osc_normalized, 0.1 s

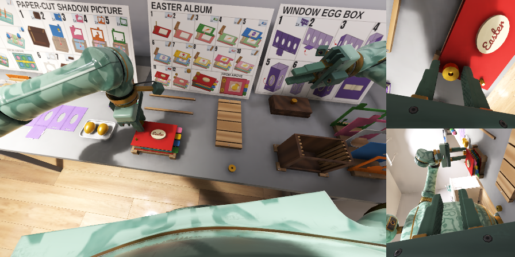R 452 -327 200, -4 99 -12, 14 -12 -98, 24. L 437 127 75, 1 0 -100, -100 9 -1, 32. Base. Head -7 60. Camera 164 -9 479, 49 -6 -87, -13 -99 0

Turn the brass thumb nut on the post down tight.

[0.000, 0.000, 0.000, 0.000, 0.000, 0.000, 0.56, 0.000, 0.000, 0.000, 0.000, 0.000, 0.294, 0.41, 0.000, 0.000, 0.000, 0.000, 0.000]
